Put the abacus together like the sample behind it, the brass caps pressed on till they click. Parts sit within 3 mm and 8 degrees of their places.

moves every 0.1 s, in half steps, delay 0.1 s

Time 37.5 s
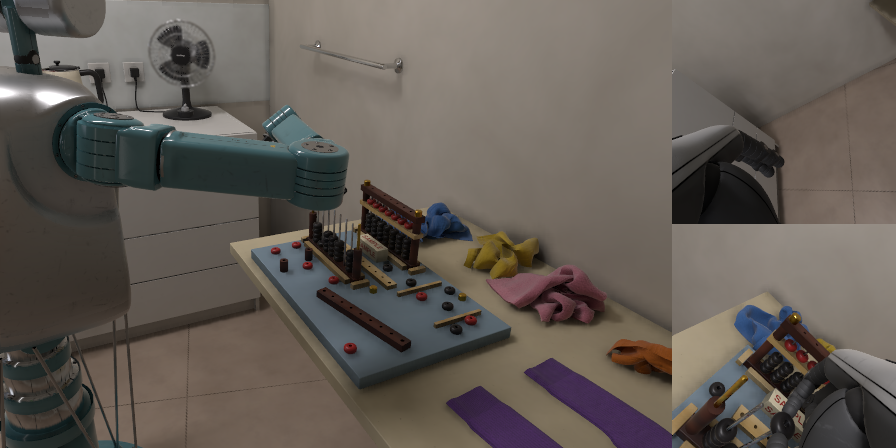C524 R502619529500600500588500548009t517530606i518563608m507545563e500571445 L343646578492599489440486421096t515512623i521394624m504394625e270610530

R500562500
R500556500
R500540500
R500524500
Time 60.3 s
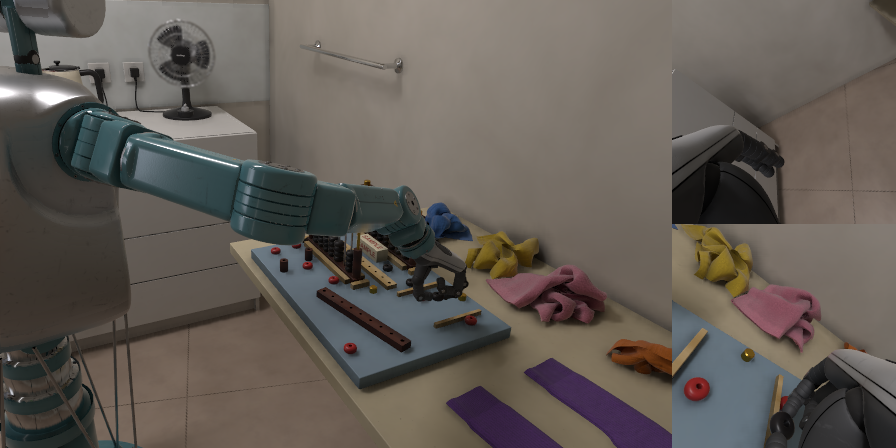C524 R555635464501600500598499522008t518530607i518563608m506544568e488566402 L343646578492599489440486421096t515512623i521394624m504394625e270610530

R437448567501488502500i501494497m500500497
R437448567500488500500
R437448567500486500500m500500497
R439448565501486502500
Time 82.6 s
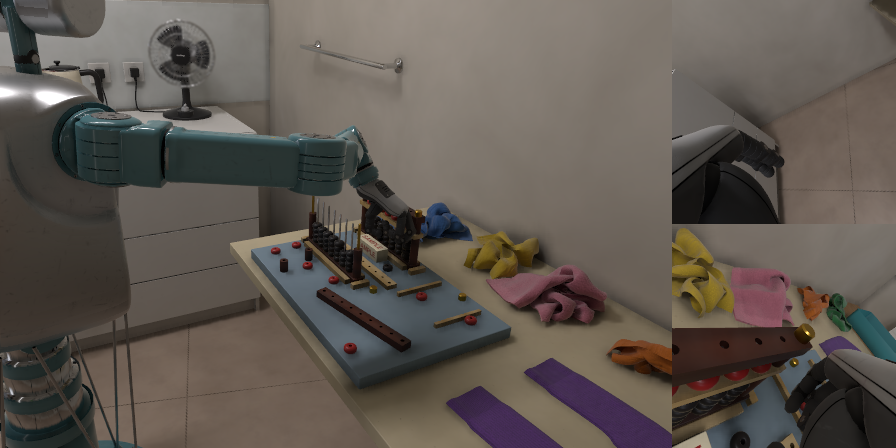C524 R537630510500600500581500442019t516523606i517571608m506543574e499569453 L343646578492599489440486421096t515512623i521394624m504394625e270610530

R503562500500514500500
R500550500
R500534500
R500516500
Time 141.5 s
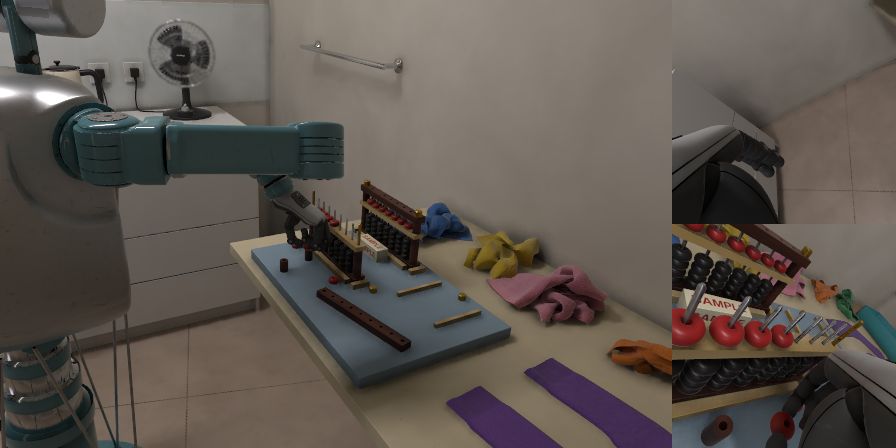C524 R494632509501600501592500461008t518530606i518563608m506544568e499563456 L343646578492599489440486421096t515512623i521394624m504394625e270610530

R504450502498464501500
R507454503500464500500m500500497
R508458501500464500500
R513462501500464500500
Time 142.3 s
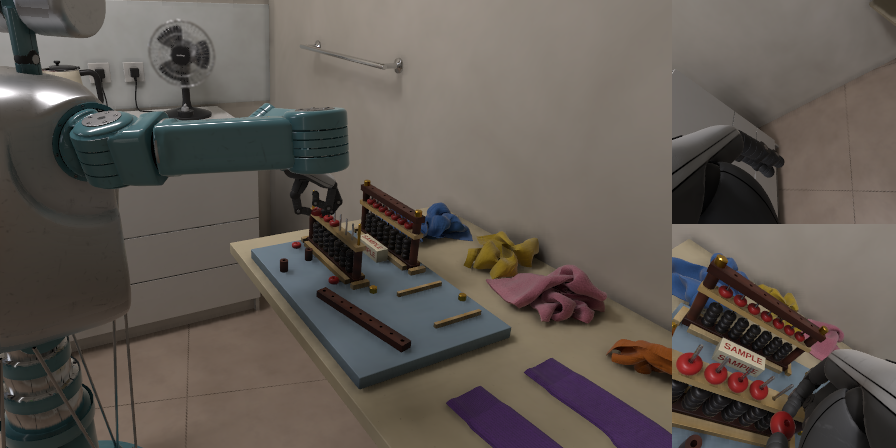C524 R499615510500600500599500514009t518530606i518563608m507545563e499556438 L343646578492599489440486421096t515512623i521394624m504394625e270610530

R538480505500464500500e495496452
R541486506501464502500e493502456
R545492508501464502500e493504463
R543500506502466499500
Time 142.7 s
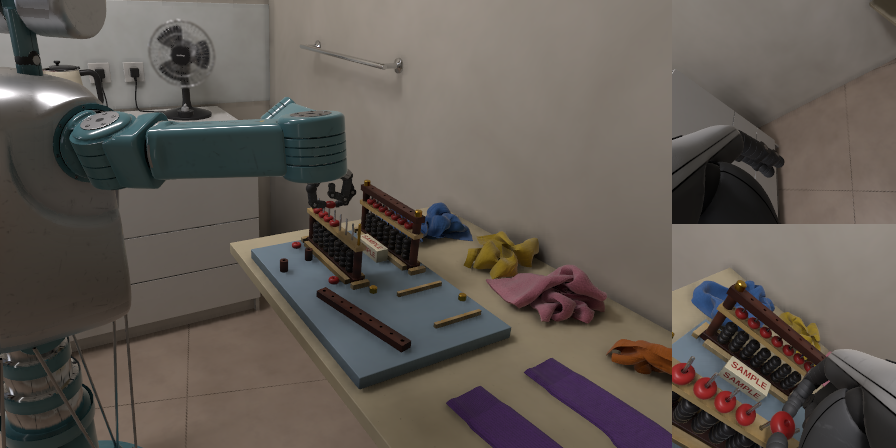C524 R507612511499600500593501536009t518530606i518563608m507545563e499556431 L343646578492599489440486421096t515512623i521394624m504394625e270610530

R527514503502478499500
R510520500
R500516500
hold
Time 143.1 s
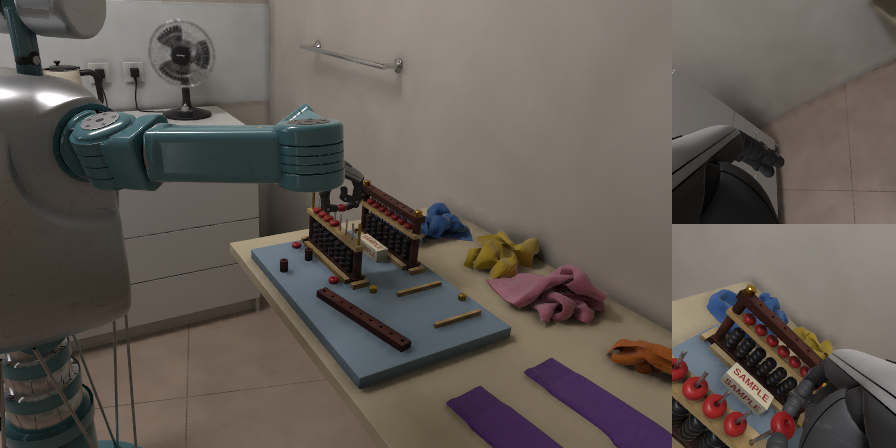C524 R512614511500600501588500548009t518530606i518563608m507545563e498557426 L343646578492599489440486421096t515512623i521394624m504394625e270610530

hold
hold
R500504500
R500510500
R500516500
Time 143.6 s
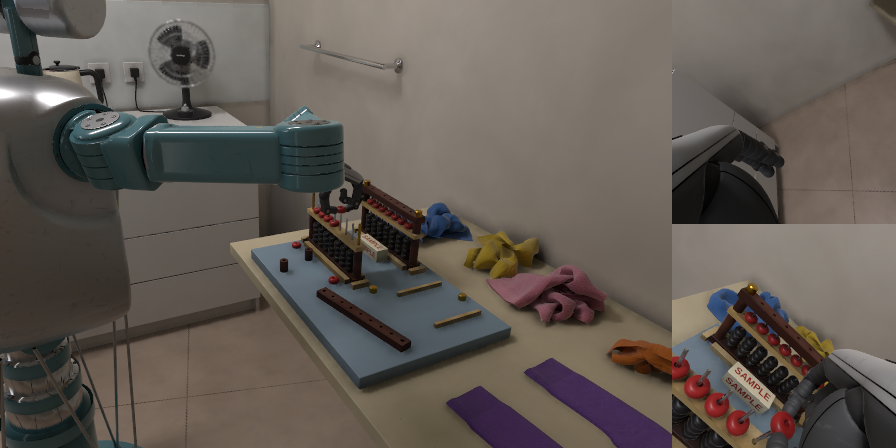C524 R511615512500600501588500548009t518530606i518563608m507545563e498558426 L343646578492599489440486421096t515512623i521394624m504394625e270610531

R500522500
R500532500
R500538500
R500534500
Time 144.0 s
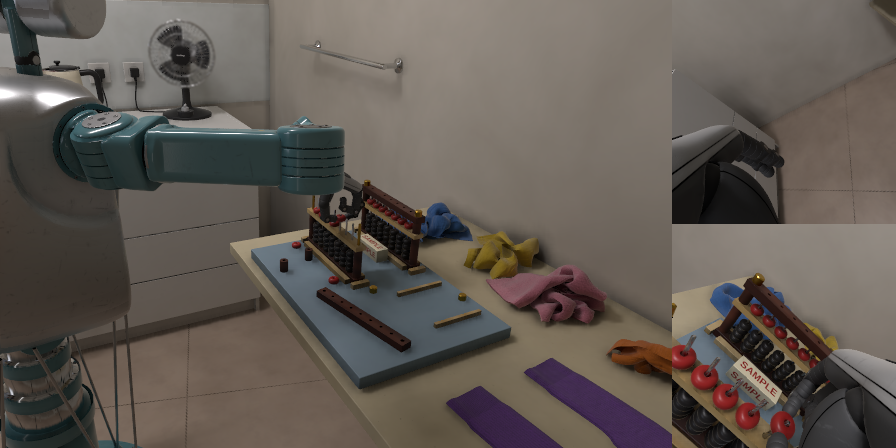C524 R511622512500600501588500548009t518530606i518563608m507545563e498560427 L343646578492599489440486421096t515512623i521394624m504394625e270610531

R502522499
R500512500
hold
hold
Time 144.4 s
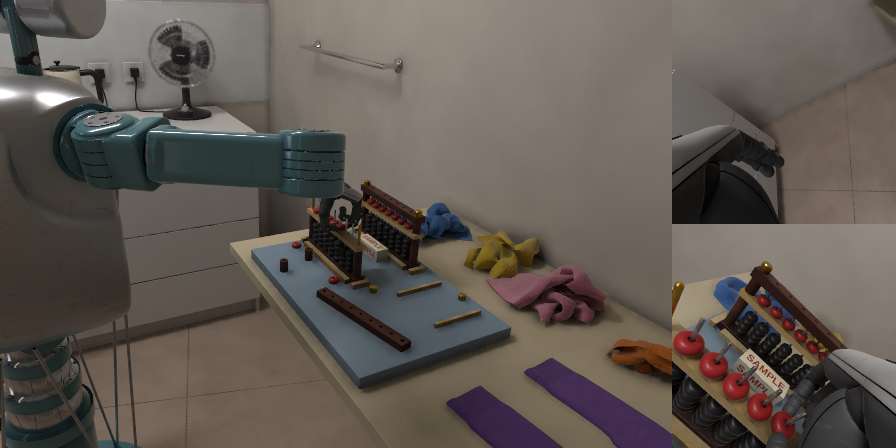C524 R511625512500600501588500548009t518530606i518563608m507545563e498561428 L343646578492599489440486421096t515512623i521394624m504394625e270610531

hold
R500498500t500502499i501496498
Rt500501500i500499500
R500498500t500499500i500501500
R502498499t500498500i500501500
R502494499t500497500i500502500
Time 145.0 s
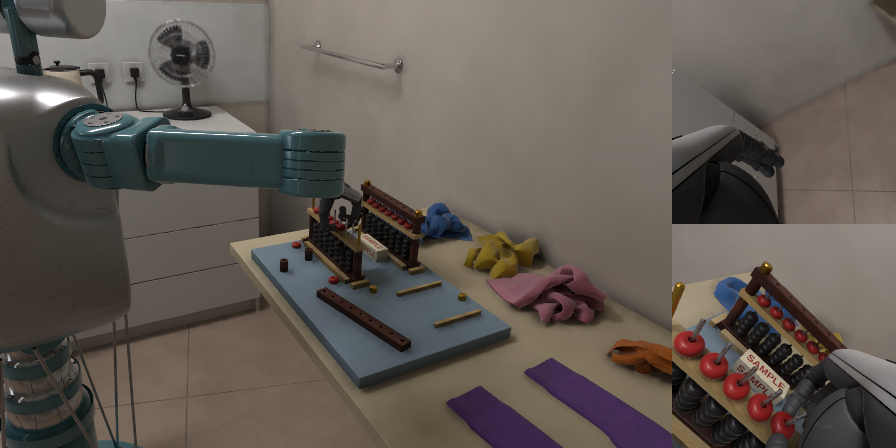C524 R511625512500600501588500548010t517529607i518565608m507545563e498561427 L343646578492599489440486421096t515512623i521394624m504394625e270610531

R500490500t500497500i500502499
R498478501t499493500i499508499m500499504
R497466502500504500500i499506499m500499507
R488460511500518500500t499496500m500498508
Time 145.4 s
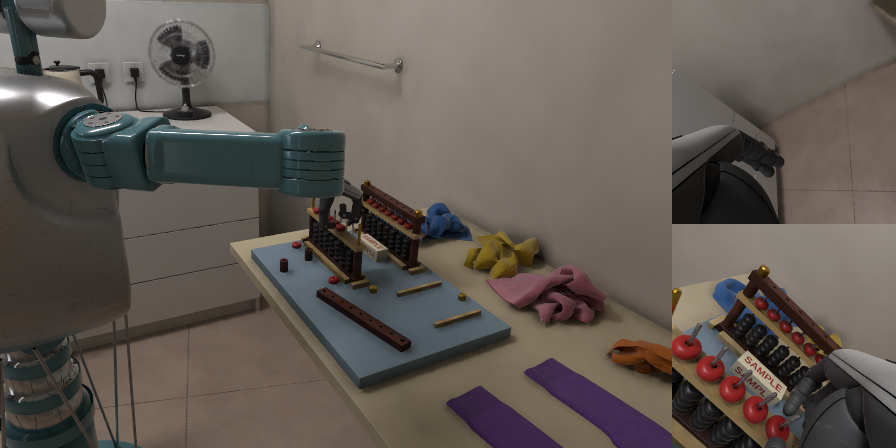C524 R511621512500600501588500548018t517524607i517569607m507544565e498560427 L343646578492599489440486421096t515512623i521394624m504394625e270610531

R478464521500532500500i500501500m500500506e507476551
R470472526499538498500m500500504e507472569
R466482529497538500500m500501503
R466490529498538501500
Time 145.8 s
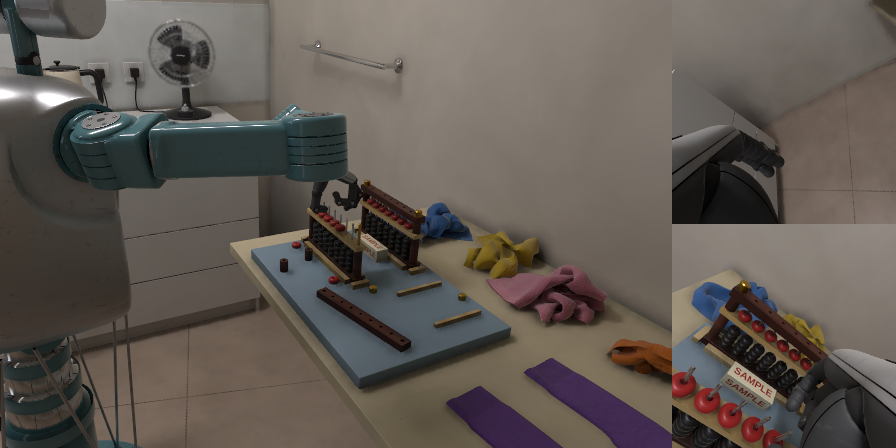C524 R507614516500600501596499527021t516521607i517572607m506543573e499555440 L343646578492599489440486421096t515512623i521394624m504394625e270610531

R466494529500538500500
R468496528500538500500
R468496528500538500500
R470498526500538500500
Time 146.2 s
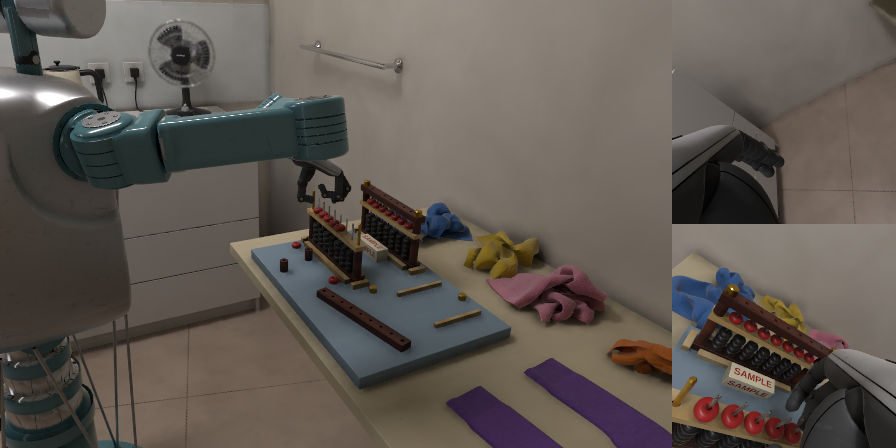C524 R500613521500600500600500503021t516521607i517572607m506544574e499554452 L343646578492599489440486421096t515512623i521394624m504394625e270610530

R471500528500538500500e480484573
R470504526498538501500e475472572
R471506525500538500500e471468567
R473512524500538500500e469472564
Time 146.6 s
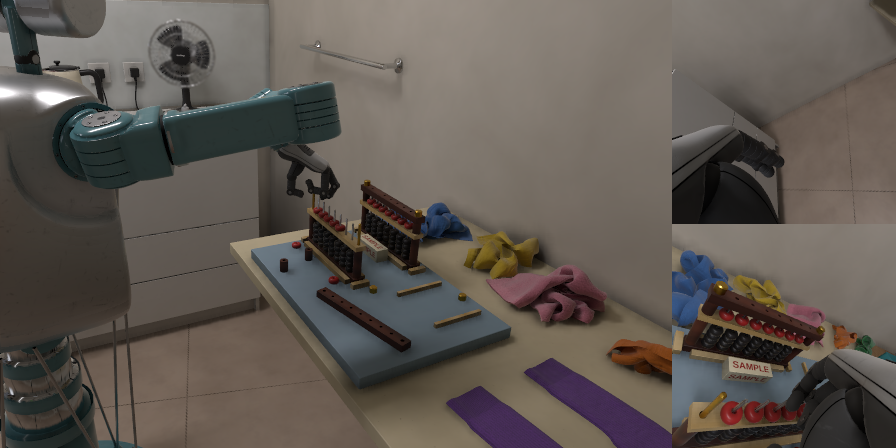C524 R494613527500600500597500475021t516521607i517572607m506544574e495551467 L343646578492599489440486421096t515512623i521394624m504394625e270610530

R475518523500538500500e469488561
R478526521500538500500e475508552
R480534517500538500500e476512546
R485542513500538500500e475512545
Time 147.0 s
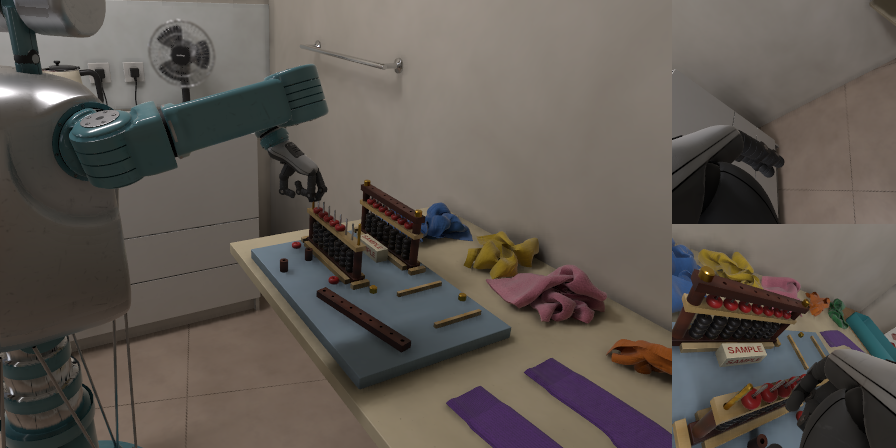C524 R489617531500600500586500448021t516521607i517572607m506544574e489548479 L343646578492599489440486421096t515512623i521394624m504394625e270610530

R490546510500538500500e479522539
R493556505500534500500
R497564502500530500500
R498570501501518502500
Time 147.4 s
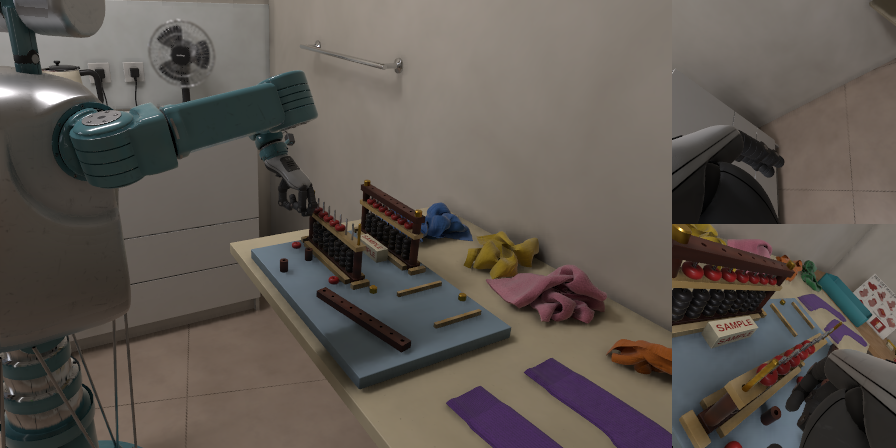C524 R486627533501600500568499427021t516521607i517572607m506544574e484553488 L343646578492599489440486421096t515512623i521394624m504394625e270610530

R498570501
R500554500
R500536500
R500516500
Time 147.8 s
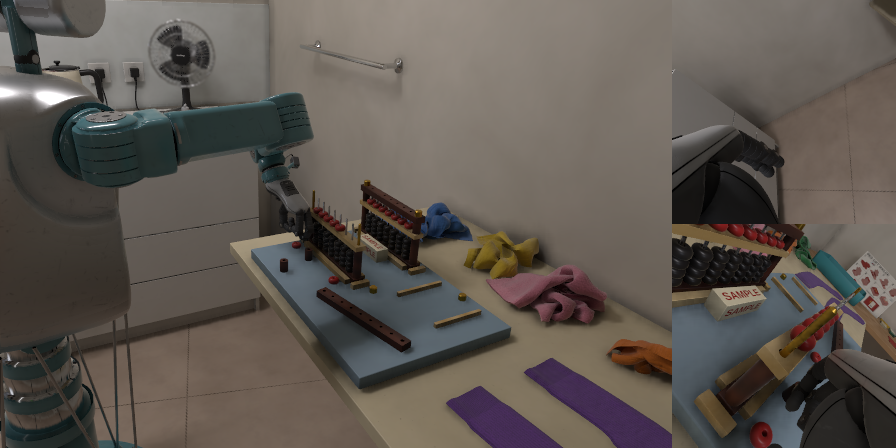C524 R486641534500600500562500422021t516521607i517572607m506544574e483562490 L343646578492599489440486421096t515512623i521394624m504394625e270610530

R500506500
hold
hold
R501508502500510500500
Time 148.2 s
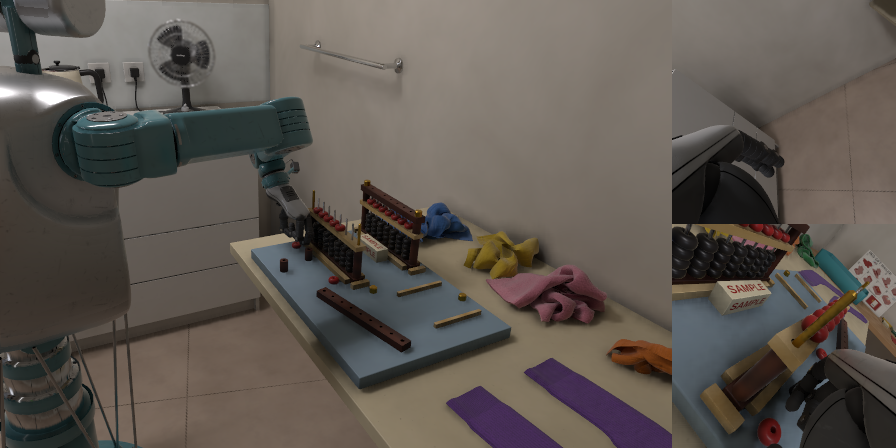C524 R486643534500600500563500422021t516521607i517572607m506544574e483564491 L343646578492599489440486421096t515512623i521394624m504394625e270610530

R502518503500518500500
R502524503500514500500
R500522500
R502512499e496500505
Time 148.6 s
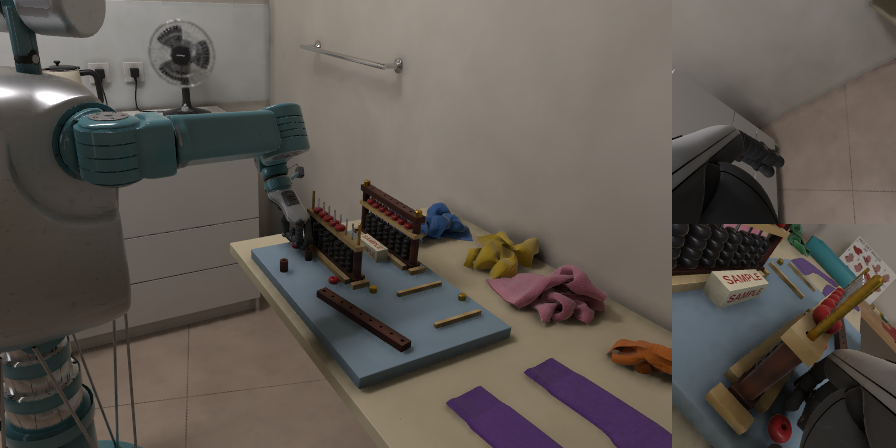C524 R486647534500600500555500417021t516521607i517572607m506544574e482567492 L343646578492599489440486421096t515512623i521394624m504394625e270610530

hold
R500500500
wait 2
Rt501506500i500495501
Rt501511500i501490501
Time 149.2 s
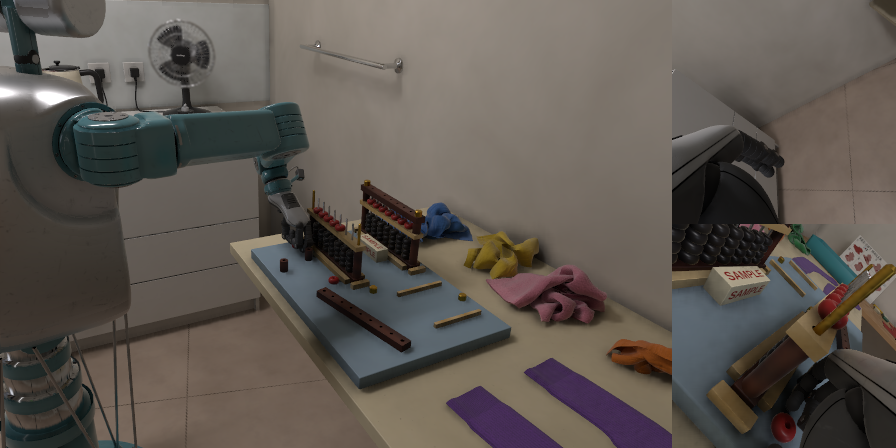C524 R486648534500600500556500417021t516521607i517572607m506544574e481567493 L343646578492599489440486421096t515512623i521394624m504394625e270610530

Rt500502499i500499499
Rt500503498i500497498m500500498
Rt501503498i501497498m500500497
Rt501505499m500500497
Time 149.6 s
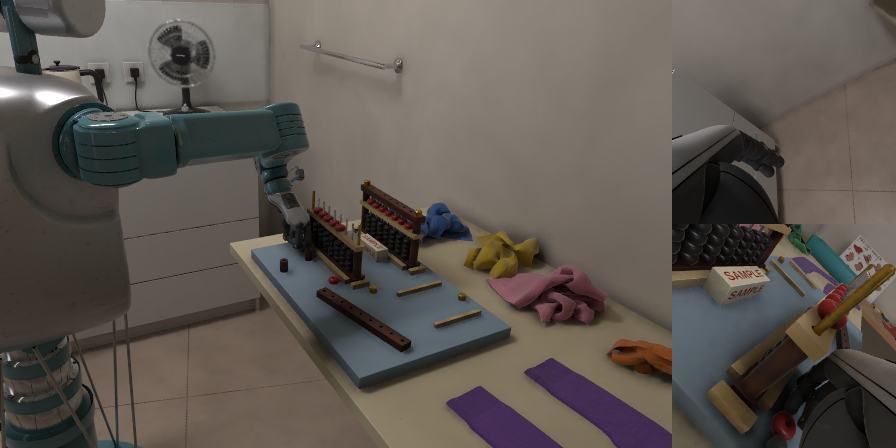C524 R486648534500600500556500417013t517528606i517567606m507544573e481567493 L343646578492599489440486421096t515512623i521394624m504394625e270610530

Rt500498501i500500501m500500502
Rt500498501i500500501
Rt500501500i500498500m500499500
Rt500505498i500495498m500500497
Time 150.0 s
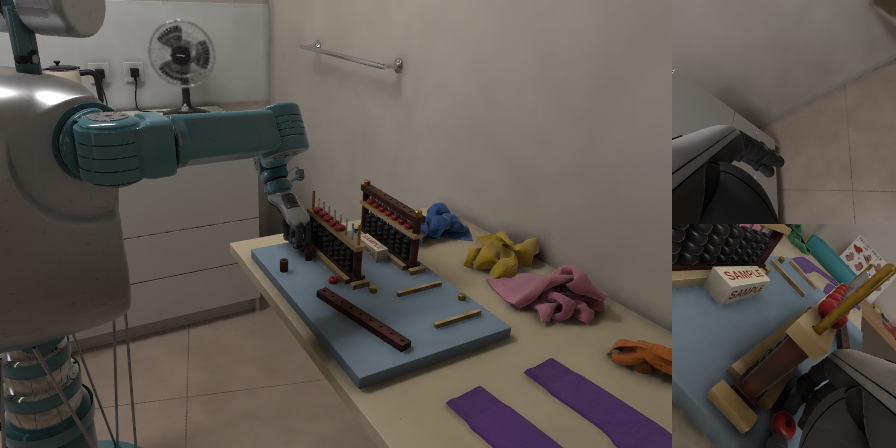C524 R486648534500600500556500417011t517528606i518565607m507544573e481567493 L343646578492599489440486421096t515512623i521394624m504394625e270610530

R500492500
R500476500t501505498i501495498m500500497
R500450500t501505499i501495499m500500497
R500424500499498498500m500500497
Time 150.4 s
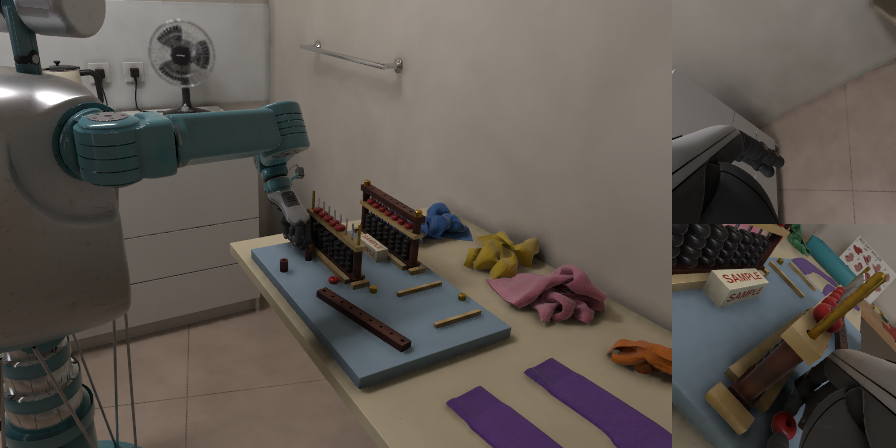C524 R486644534500600500556500417008t518530605i518564607m507544570e482564492 L343646578492599489440486421096t515512623i521394624m504394625e270610530

R502418499500488500500m500500497
R505428497500474500500m500500497
R507442493500466500500
R510448490500464500500m500500497e514454471
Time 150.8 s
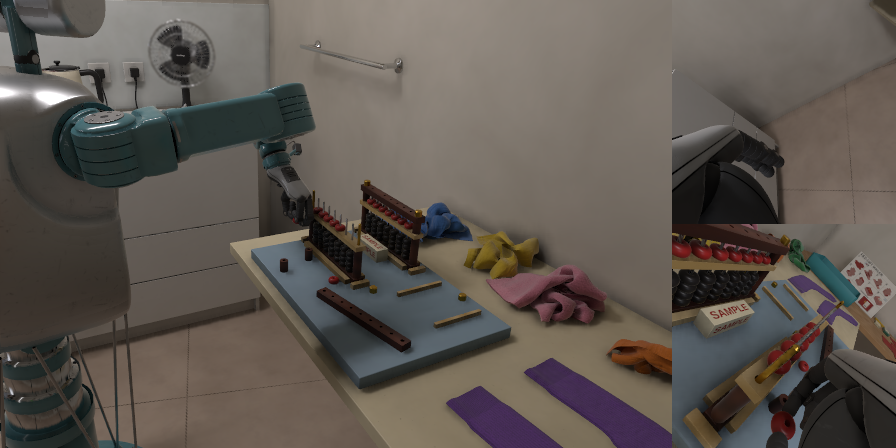C524 R487628533500600501566500425008t518530606i518564607m507544566e485554487 L343646578492599489440486421096t515512623i521394624m504394625e270610530

R514454488500464500500
R517460483498464501500
R519466479497464500500m500501499
R521470478500464500500
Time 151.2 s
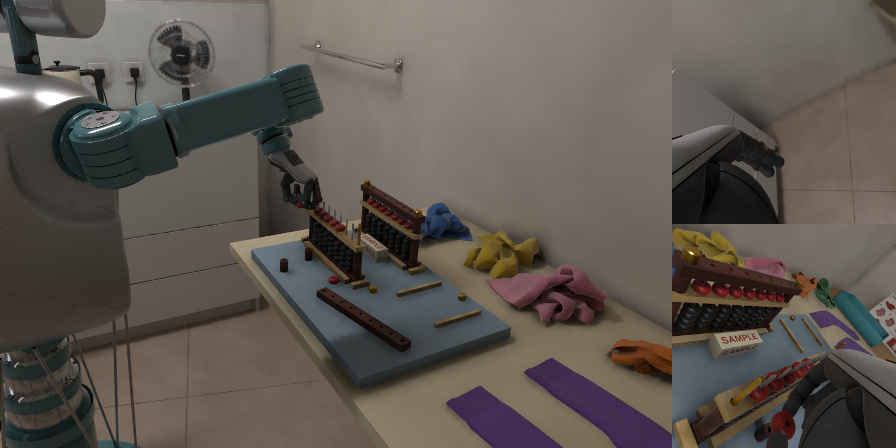C524 R489620531500600500581500442008t518530606i518564607m507544564e488548481 L343646578492599489440486421096t515512623i521394624m504394625e270610530

R524474478500462500500
R526476474500464500500
R528480473500464500500
R528482473500464500500e517488437
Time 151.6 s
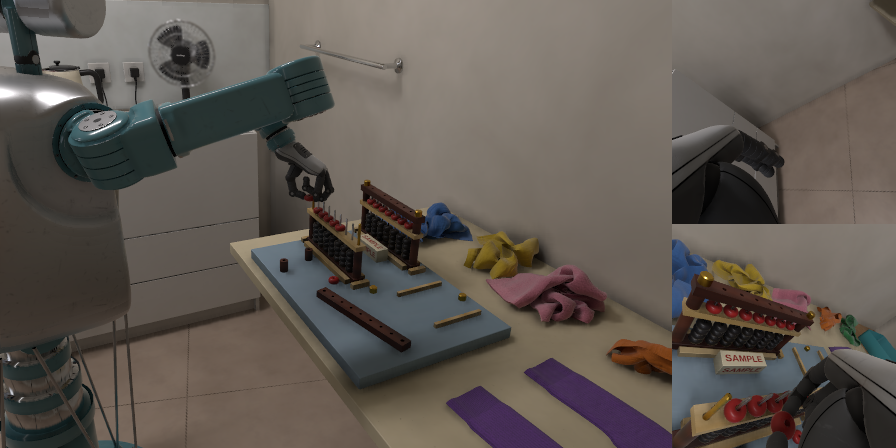C524 R495613525500600500595500469009t518530606i518564607m507545563e493543466 L343646578492599489440486421096t515512623i521394624m504394625e270610530

R529486472500464500500e514488434
R529488472500464500500
R528490470500462500500
R528490470500462500500
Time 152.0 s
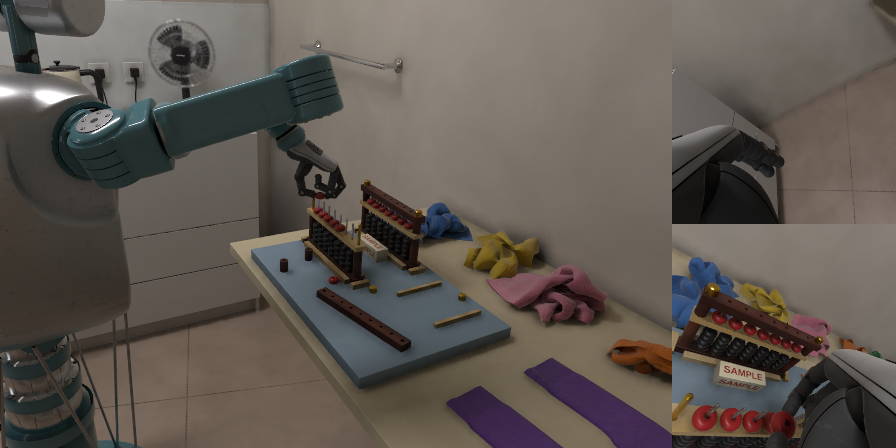C524 R500611520500600500600500492009t518530606i518564607m507545563e496541455 L343646578492599489440486421096t515512623i521394624m504394625e270609530

R530490469500464500500
R531490468500464500500
R533492467500464500500
R536492465500464500500e498538413
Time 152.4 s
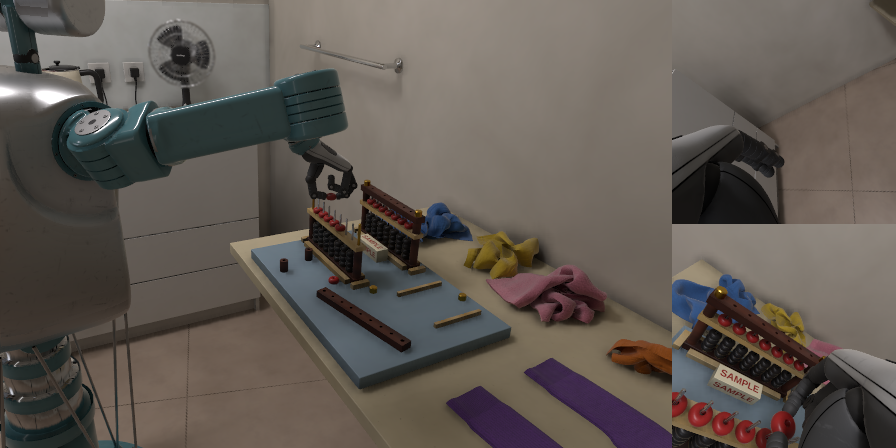C524 R506609514500600500598500520009t518530606i518564607m507545563e497544439 L343646578492599489440486421096t515512623i521394624m504394625e270610530

R535504466500466500500
R530522469500468500500
R519532482500476500500
R509532491
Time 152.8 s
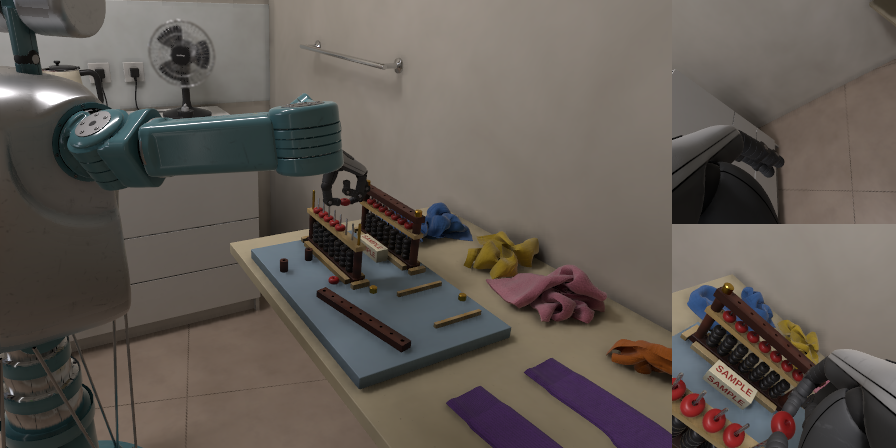C524 R514610507500600500590500544009t518530606i518564607m507545563e496552423 L343646578492599489440486421096t515512623i521394624m504394625e270610530

R502522499
hold
R500502500
hold
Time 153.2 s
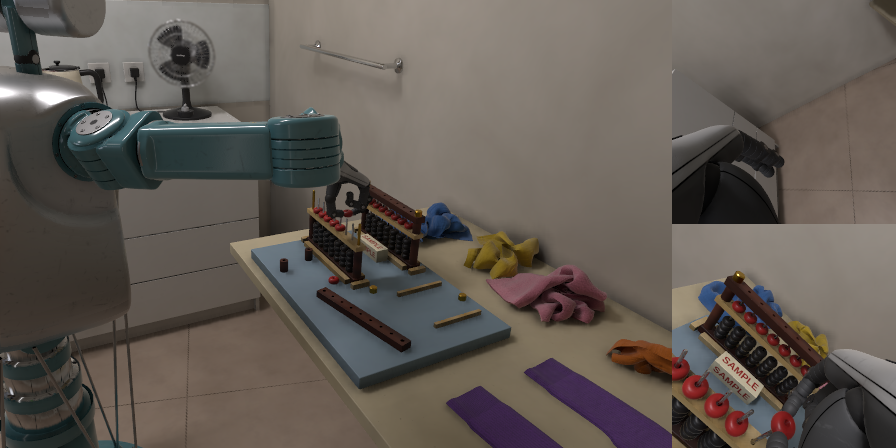C524 R515614506500600500588500548009t518530606i518564607m507545563e496554421 L343646578492599489440486421096t515512623i521394624m504394625e270610530

hold
R500506500
R498512501
R497516500
R499522498
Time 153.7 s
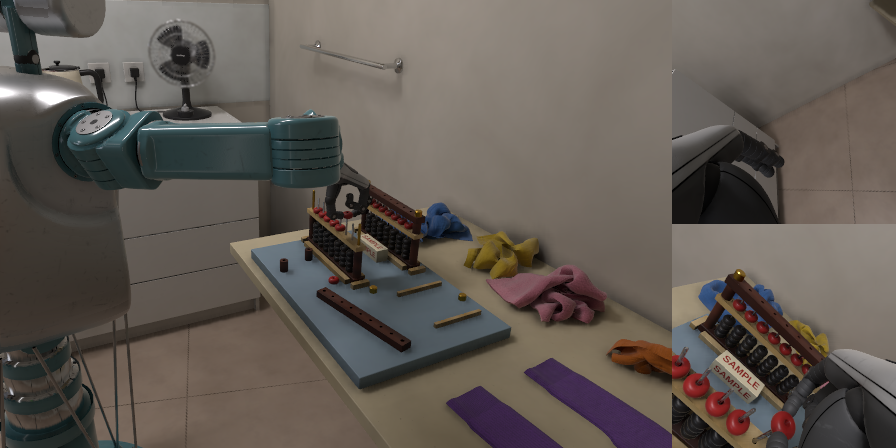C524 R515616506500600500588500548009t518530606i518564607m507545563e496555421 L343646578492599489440486421096t515512623i521394624m504394625e270610530

R502532499
R501538502
R500534500
R500524500
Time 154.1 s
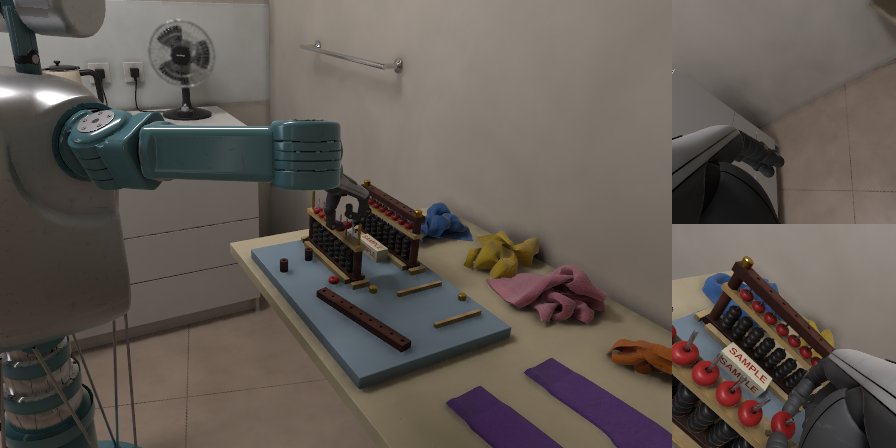C524 R515622506500600500588500548009t518530606i518564607m507545563e497556422 L343646578492599489440486421096t515512623i521394624m504394625e270610530

hold
R500504500
hold
hold
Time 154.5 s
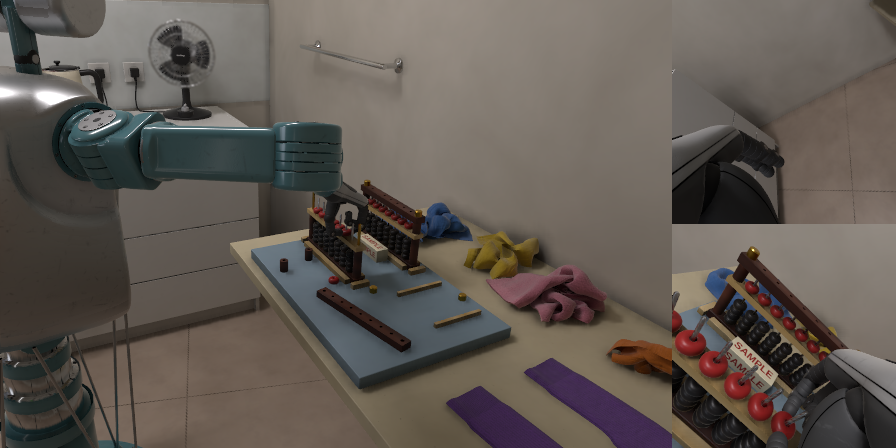C524 R515625506500600500588500548009t518530606i518564607m507545563e497557423 L343646578492599489440486421096t515512623i521394624m504394625e270610530

hold
R500498500t500502499i500497499
Rt500499500i500499500
R500496500i500501500
Rt500498500i500502500
R500496500t500498500i500502500
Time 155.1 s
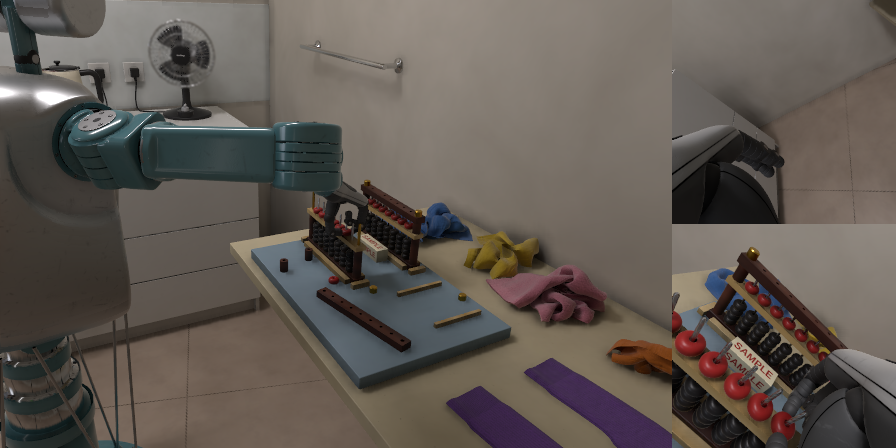C524 R515625506500600500588500548010t518529606i518564608m507545563e497557423 L343646578492599489440486421096t515512623i521394624m504394625e270610530

R500492500t500497500i500503500
R499482498500502500500t499493500i499506499m500499504
R499474498500508500500t499494500i499505500m500500506
R497470495500520500500t499496500i499504500m500500506
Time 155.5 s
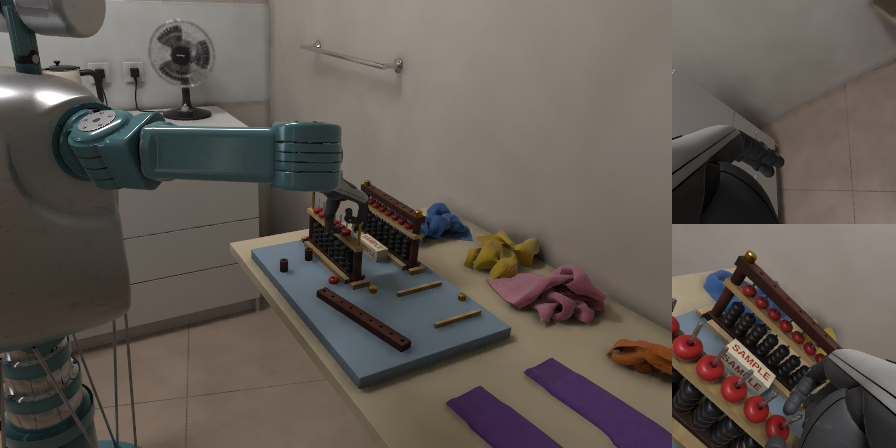C524 R514622506500600500588500547017t517524606i517569607m507544565e497556422 L343646578492599489440486421096t515512623i521394624m504394625e270610530

R493470490500530500500m500500506
R492474486500536500500m500499505
R492476486500538500500m500499504
R491480484500536500500
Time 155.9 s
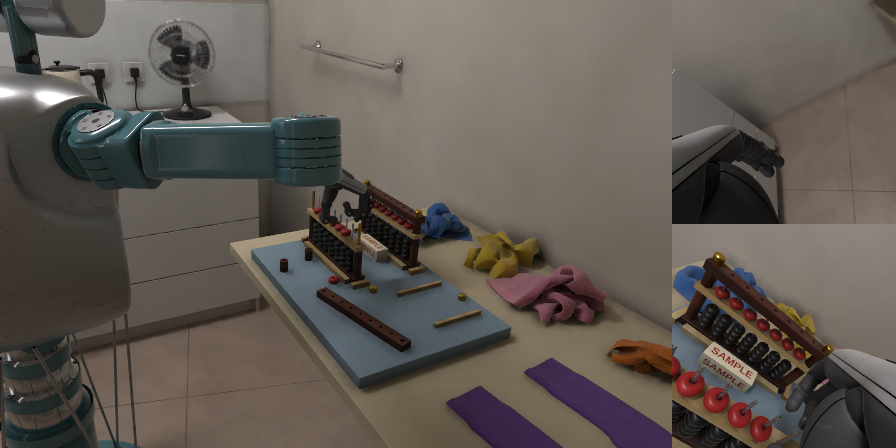C524 R513617504500600501596500529021t517522606i517572608m507544572e497555424 L343646578492599489440486421096t515512623i521394624m504394625e270610530

R491480484500536500500
R491482484498536501500
R492482486497536500500
R492486486499536498500
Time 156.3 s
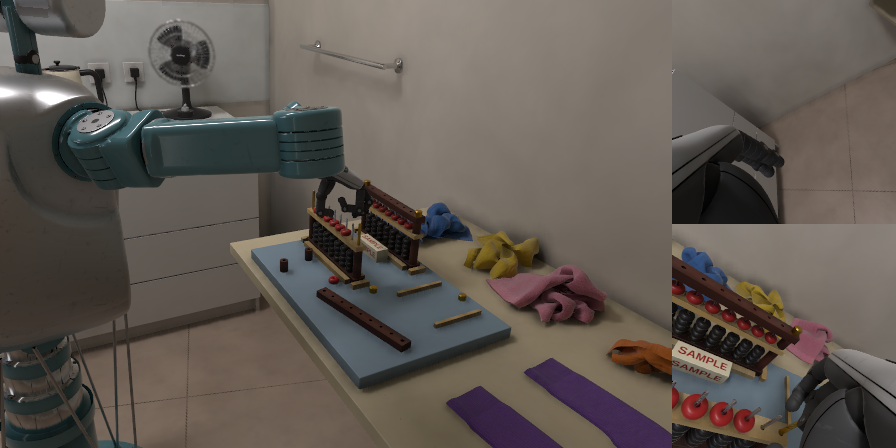C524 R512612500500600501600500503021t517522606i517572608m507543574e498553427 L343646578492599489440486421096t515512623i521394624m504394625e270610530

R491490484500536500500
R490500483500536500500
R491508484500538500500
R492518489498538501500e505496528
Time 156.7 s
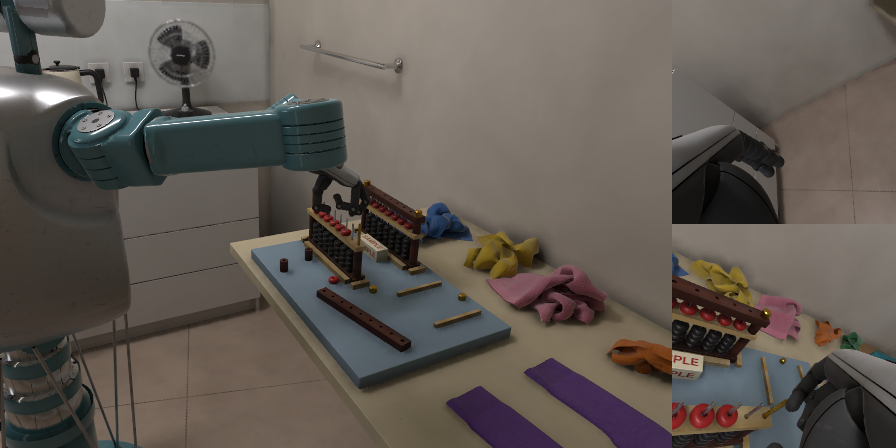C524 R510611496501600501596500473021t517522606i517572608m507543574e498552433 L343646578492599489440486421096t515512623i521394624m504394625e270610530

R495522493498536501500e503496532
R498522494500536500500e502500530
R497524495500536500500
R498526497500536500500
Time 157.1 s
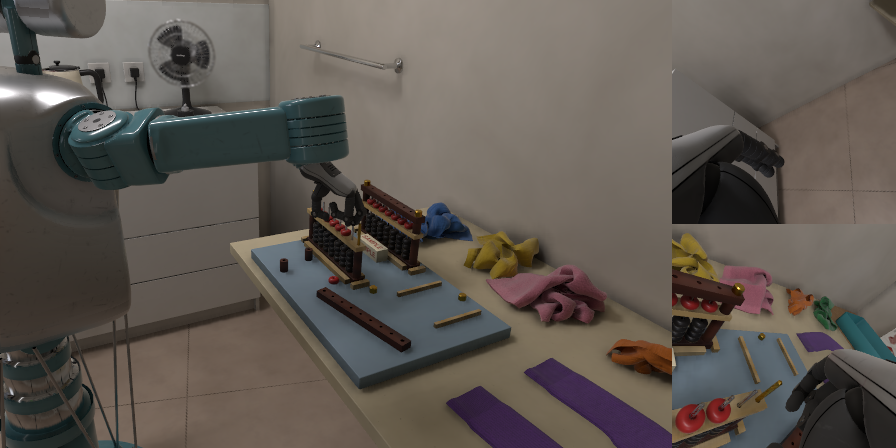C524 R509614495500600500587500451021t517522606i517572608m507543574e499551437 L343646578492599489440486421096t515512623i521394624m504394625e270610530

R499526498500536500500
R499526498500536500500
R499526498500536500500
R499528498500536500500
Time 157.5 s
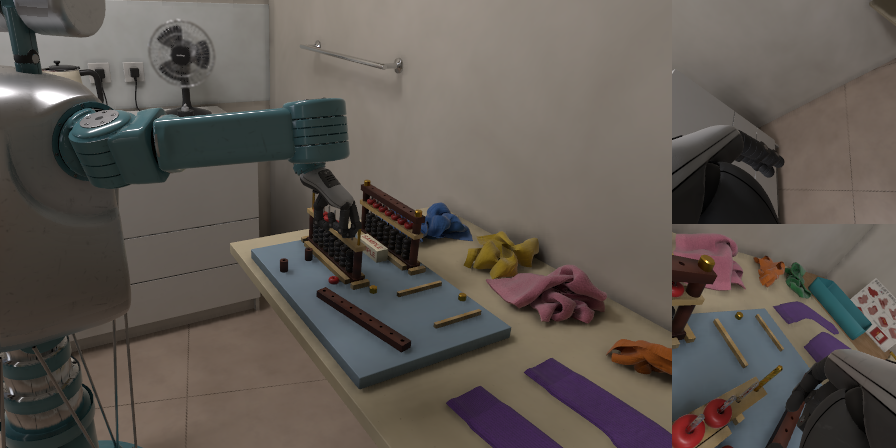C524 R508620494501600500571500429021t517522606i517572608m507543574e499554443 L343646578492599489440486421096t515512623i521394624m504394625e270610530

R500534500500534500500
R500550500500526500500
R500564500500518500500e500522524
R500570500500510500500
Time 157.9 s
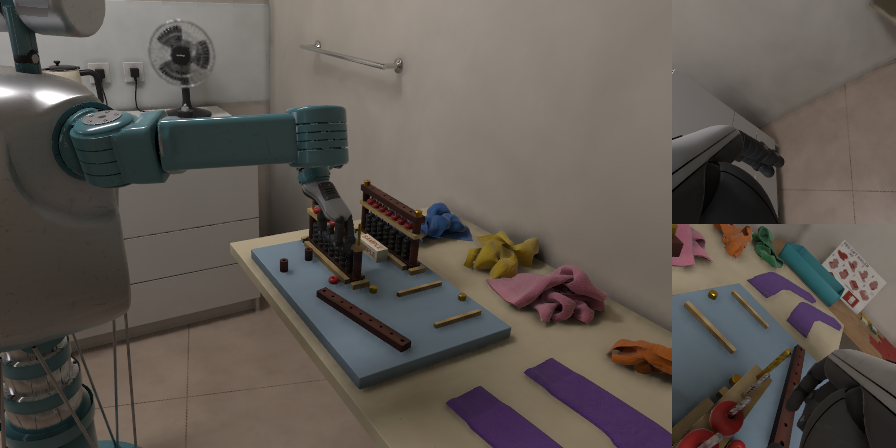C524 R508630494501600500550500414021t517522606i517572608m507543574e499559450 L343646578492599489440486421096t515512623i521394624m504394625e270610530

R500564500
R500548500
R500532500
R500516500
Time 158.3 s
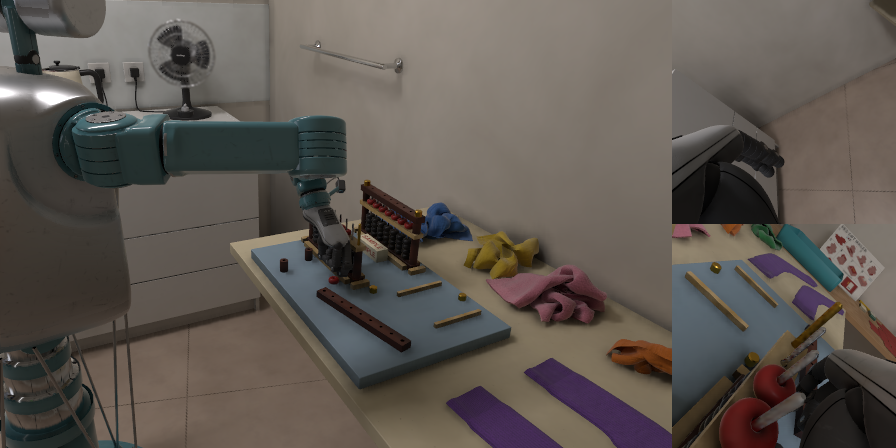C524 R508641494501600500548500412021t517522606i517572608m507543574e499563452 L343646578492599489440486421096t515512623i521394624m504394625e270610530

hold
hold
R499510498t500503500i500497500
R499520498t501508500i501492500
